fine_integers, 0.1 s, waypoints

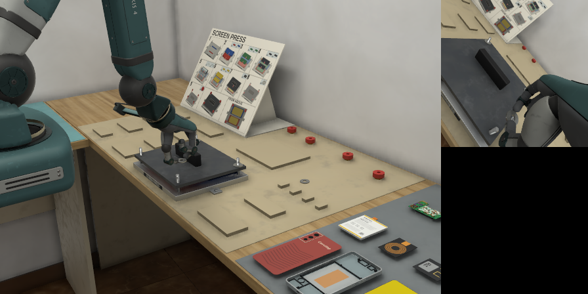R 436 108 85, 2 0 -100, 97 24 2, 9, tips 18 29 107, 18 63 108, 6 44 65. Base. Camera -83 -924 568, 48 80 -36, 85 -53 -3
43614,10799,8513,19290,24636,196,945,1771,2925,10692,1815,6314,10833,629,4426,6466,0,0,0

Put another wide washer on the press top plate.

43756,10789,8425,19301,24648,178,0,1788,3148,10478,1884,5886,10631,629,4428,6456,-1644,0,0
